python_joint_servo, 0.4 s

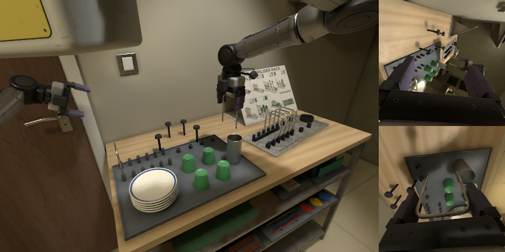R joints 63 60 -94 113 66 -71 -78, 416 -301 230, 0 0 -100, -70 -72 0, 85. L joints -33 0 25 136 69 -72 21, 277 248 266, 65 -61 -45, 24 -39 89, 94. Torso joints 579. Base. Camera -270 -334 474, 86 25 -45, 25 -97 -6
right.servo_j([1.105, 1.050, -1.634, 1.980, 1.160, -1.245, -1.365])
right.gripper.move(0.085)
left.servo_j([-0.577, -0.002, 0.443, 2.375, 1.205, -1.264, 0.362])
left.gripper.move(0.094)
torso.move(0.579)
base.move(0.000, 0.000, 0.000)

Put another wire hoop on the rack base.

right.servo_j([1.113, 1.074, -1.655, 1.680, 1.279, -1.118, -1.708])
right.gripper.move(0.075)
left.servo_j([-0.577, -0.002, 0.443, 2.376, 1.204, -1.265, 0.363])
